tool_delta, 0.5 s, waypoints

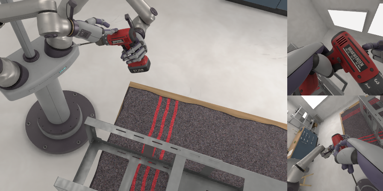R -129 847 840, 17 42 89, 82 44 -36, 0, tips 36 86 104, 29 124 133, 6 28 83, -11 24 77. L -26 953 750, -62 8 -78, -67 46 59, 0, tips 16 -46 134, 23 -54 137, 5 -49 135, -12 -58 133. Camera 1399, 5 86 51, 100 -6 0

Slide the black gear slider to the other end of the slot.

R486493504500499502500t500500500i500501499m500500500r500500500 L502499499499499498500t506468484i498522489m500506496r500501500
